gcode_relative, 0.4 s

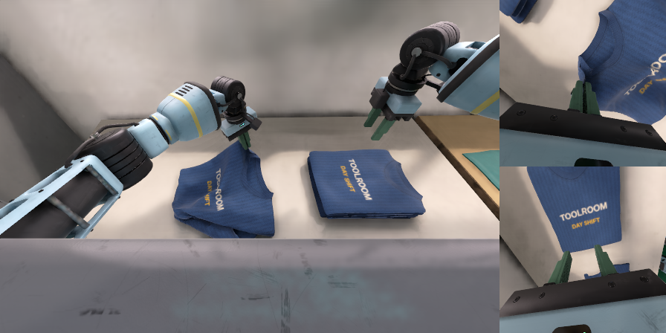R 502 -341 1074, 1 0 -100, -100 0 -1, 44. L 569 12 945, 2 -22 -98, -53 82 -19, 4. Base. Head 0 52. Camera 92 0 1432, 62 0 -79, 0 -100 0

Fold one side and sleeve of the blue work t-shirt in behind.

T2 G91 G1 X-1.5 Y14.4 Z24.9 A1.8 B-1.9 C-14.7 S0.0
